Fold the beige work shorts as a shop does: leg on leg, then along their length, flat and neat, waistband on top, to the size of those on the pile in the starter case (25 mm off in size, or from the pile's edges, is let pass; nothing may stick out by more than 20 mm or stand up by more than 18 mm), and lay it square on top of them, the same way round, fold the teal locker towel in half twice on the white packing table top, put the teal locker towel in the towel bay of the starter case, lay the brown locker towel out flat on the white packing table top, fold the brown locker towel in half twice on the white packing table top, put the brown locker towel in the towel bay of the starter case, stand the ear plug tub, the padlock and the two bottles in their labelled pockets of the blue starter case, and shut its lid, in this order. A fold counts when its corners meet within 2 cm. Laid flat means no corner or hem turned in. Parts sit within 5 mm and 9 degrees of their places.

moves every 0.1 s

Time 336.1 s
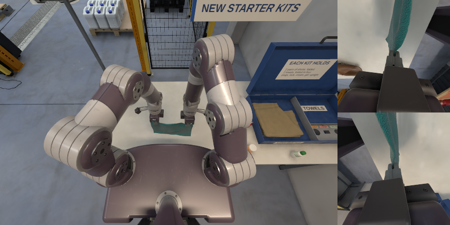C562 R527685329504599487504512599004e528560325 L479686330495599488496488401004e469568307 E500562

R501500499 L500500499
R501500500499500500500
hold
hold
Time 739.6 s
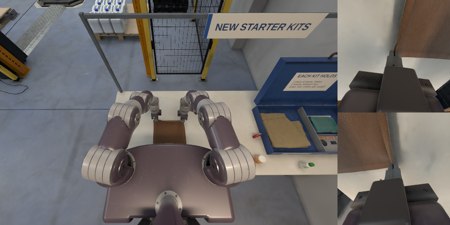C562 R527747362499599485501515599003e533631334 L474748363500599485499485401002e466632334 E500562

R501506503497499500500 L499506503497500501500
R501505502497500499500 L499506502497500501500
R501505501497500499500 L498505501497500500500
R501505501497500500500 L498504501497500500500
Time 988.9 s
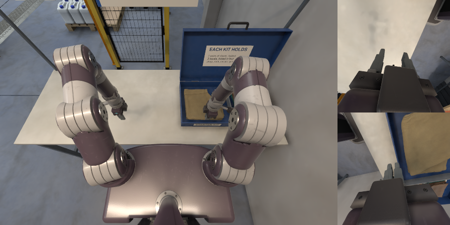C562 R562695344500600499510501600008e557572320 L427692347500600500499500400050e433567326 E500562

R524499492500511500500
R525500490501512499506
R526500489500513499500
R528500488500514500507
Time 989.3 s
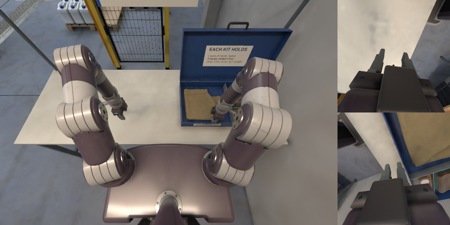C562 R573695341500600500528500596020e565572318 L428691347500600500499500400050e433567326 E500562

R529501486500515500500
R529501484500515499506
R528501483500516499500
R527501483500516499507
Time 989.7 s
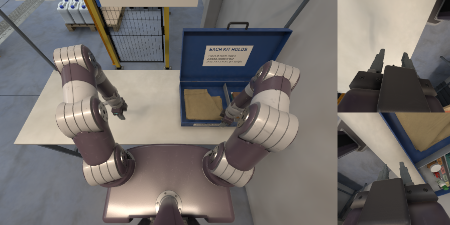C562 R586695334499600500549500587033e574572314 L427691347500600500499500400050e433567326 E500562

R527501482500516499500
R526501481500517499506
R525502479499517500500
R524502478499516500506
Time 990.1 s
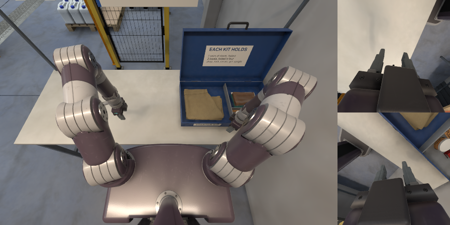C562 R597696326499600500570500572046e583573308 L427691347500600500499500400050e433567326 E500562

R523502477500516499500
R521503475500516499505
R520503474500516499500
R519503474500516499504
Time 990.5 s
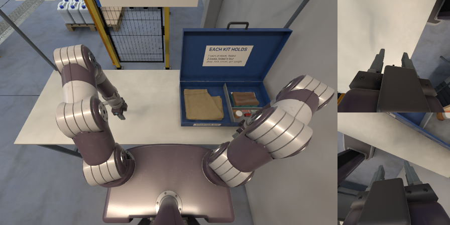C562 R607698316500600501585500553057e591574301 L427691347500600500499500400050e433567327 E500562

R517503474499515500500
R516503474499514500504
R514503475500512499500
R512503476500512499503
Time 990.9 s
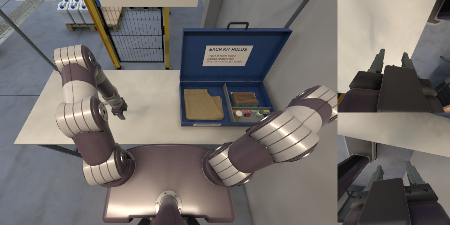C562 R614700305500600501594500534065e597576294 L427691347500600500499500400050e433567327 E500562

R511502478499511500500
R510502480499510500500
R508502482500508499500
R505501485500506499500
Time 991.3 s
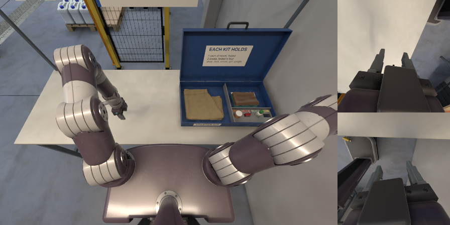C562 R619701296500600501598500519068e600577288 L427691348500600500499500400050e433567327 E500562

R502500492
R500499497500501500503
hold
hold
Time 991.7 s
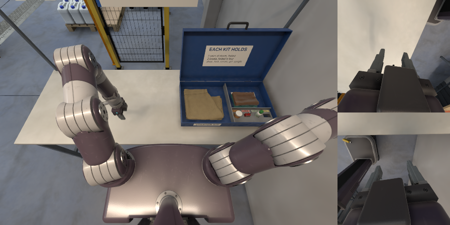C562 R619701294500600501599500516071e601577286 L427691348500600500499500400050e433567327 E500562

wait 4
R499499499
hold
hold
R499499499
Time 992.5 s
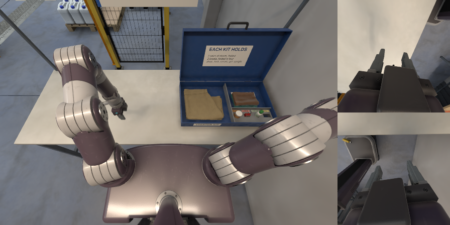C562 R619701294500600500599500516071e601577286 L427691348500600500499500400050e433567327 E500562

B495500500
B485500500
R499499497500500500500 B473501500
B461501500
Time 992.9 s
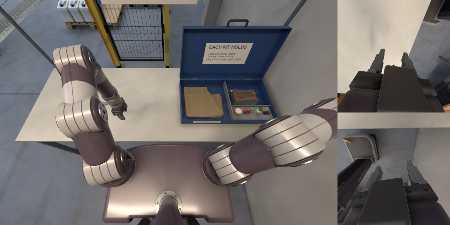C562 R619701293500600500599500516071e601577286 L427692346500600499499499400050e433567326 E500562

B451500500
B444500500
B440501500
B437501500
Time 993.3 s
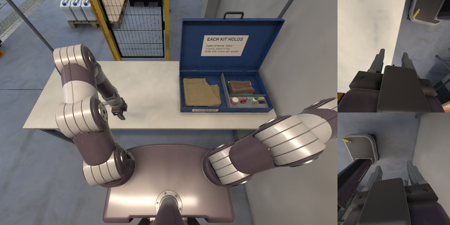C562 R619701294500600500599500516071e601577290 L427691347500600500499500400050e433567330 E500562

B437501500
B441500500
B446500500
B454501500
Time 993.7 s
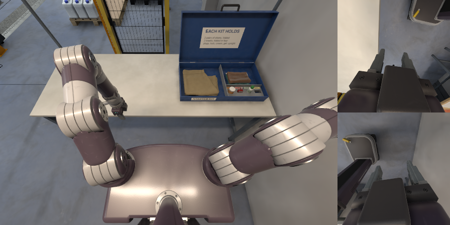C561 R619701295500600500599500516071e601577291 L427691348500600500499500400050e433567331 E500562

B464501500
B476500500
B488500500
hold
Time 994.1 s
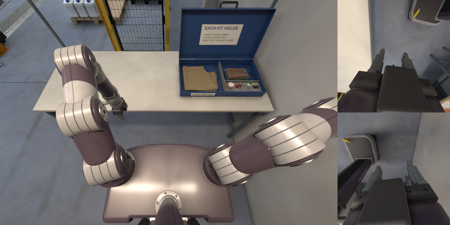C561 R619701295500600501599500516071e601577288 L427691349500600500499500400050e433567329 E500562

hold
hold
hold
hold
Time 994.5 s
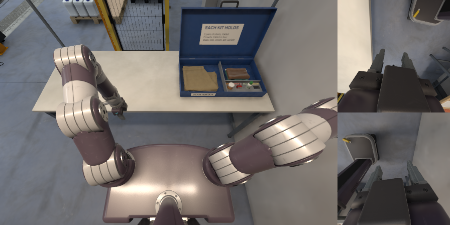C562 R619701294500600500599500516071e601577286 L427692347500600500499500400050e433567326 E500562

hold
R499501499 L499502499
R499505500e500506500 L499505500e500506500
R500508500e500509500 L500508500e500509499
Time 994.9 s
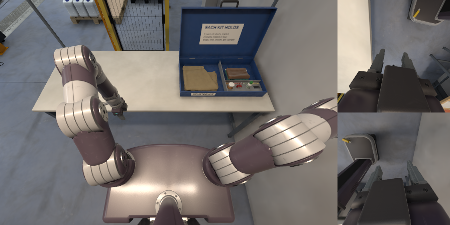C562 R619702294500600500599500516071e601577286 L427692348500600500499500400050e433567327 E500562

R500511499e499512500 L500511499e500512499
R499513499e500515500 L499514499e500515500
R499516499e500517500 L499517498e500518500
R499520499e500521500 L499520499e500520501
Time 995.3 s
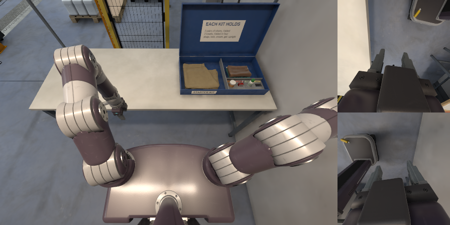C562 R619701295500600500599500516071e601576287 L427692348500600500499500400050e433566327 E500562

R500523499e501523500 L500523499e500523502
R500523499e502524501 L500524499e500524502
R499522499e501522500 L500522499e500523501
R499521499e500522500 L499520499e500521500
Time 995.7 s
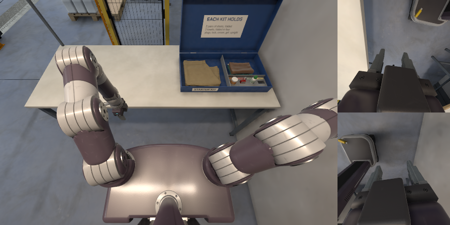C562 R619703294500600500599500516071e602577287 L427693348500600500499500400050e433568327 E500562

R499521499e500522500 L499521499e500521500
R499520499e500521500 L499521499e500521500
R500519499e500520500 L499520499e500520500
R500518499e500519500 L499518499e500519499
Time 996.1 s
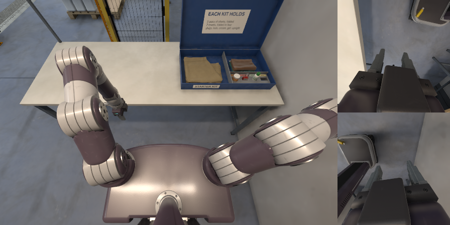C562 R619703294500600500599500516071e602577287 L427693347500600500499500400050e433568328 E500562

R499519499e500520500 L500519499e500520499
R499520499e500521500 L500520499e500521500
R499519499e499520500 L500520499e500520500
R500520499e500521500 L499520499e500521500
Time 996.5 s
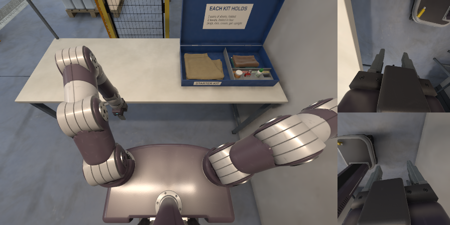C562 R619703294500600500599500516071e601577287 L427693348500600500499500400050e433568328 E500562

R500522499e501523500 L499522499e500522500
R500520499e500521500 L499521499e500521500
R499518499e499519500 L500519499e500519500
R499518499e500519500 L500518499e500519500
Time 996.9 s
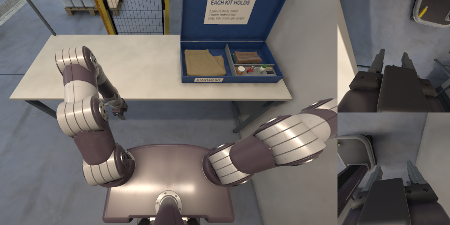C562 R619703294500600500599500516071e602577287 L427693347500600500499500400050e433568328 E500562

R500519499e500520500 L500519499e500519500
R500519499e500520500 L499519499e500519500
R499518500e500519500 L499519499e500519500
R499518500e500519500 L499518499e500519500
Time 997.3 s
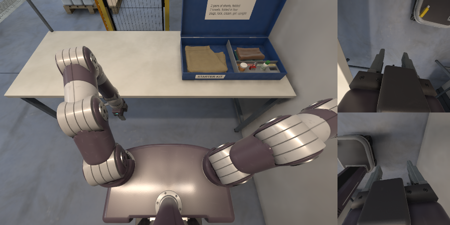C562 R619703295500600500599500516071e602578287 L427694347500600500499500400050e433568328 E500562

R500517499e499518500 L500517499e500518499
R500519499e500520500 L500518499e500519500
R499519499e501520500 L500519499e500520500
R499518499e500519500 L499519500e500520500
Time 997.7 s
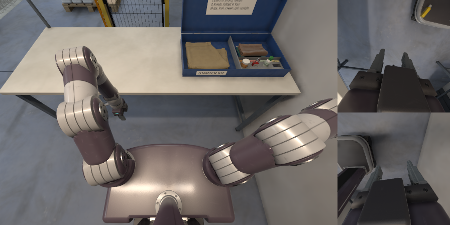C562 R619703294500600500599500516071e602578287 L427693347500600500499500400050e433568328 E500562

R500518499e499519500 L499518500e500519500
R500518499e500519500 L499518499e500519500
R499519499e500519500 L500519499e500519500
R499518499e500519500 L500518499e500519500
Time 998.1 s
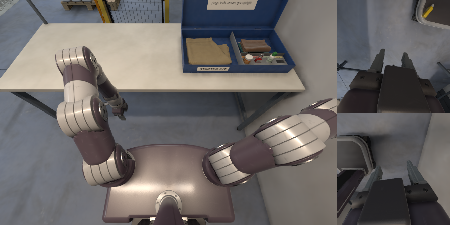C562 R619703294500600500599500516071e602578287 L427693348500600500499500400050e433568328 E500562

R500516500e500517500 L500517499e500518499
R500517500e500518500 L499518499e500518500
R499519499e500519500 L499519499e500519500
R499518499e500519500 L500518499e500519500
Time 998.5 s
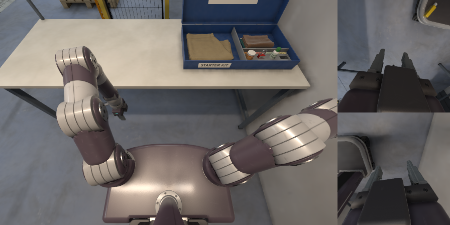C562 R619703294500600500599500516071e602578287 L427693347500600500499500400050e433568328 E500562

R500517499e500518500 L500517499e500518500
R500517499e500518500 L499518499e500518500
R500518499e500519500 L499518499e500519500
R500518500e500519500 L500518500e500519500
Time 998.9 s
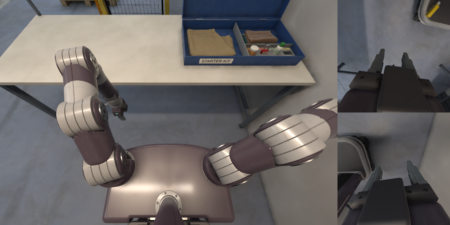C562 R619703294500600500599500516071e602578287 L427693347500600500499500400050e433568328 E500562

R499517500e500518500 L500518500e500518500
R499517499e500518500 L500518499e500518500
R500516499e500517500 L499516499e500517500
R500515499e499516500 L499514499e500515499
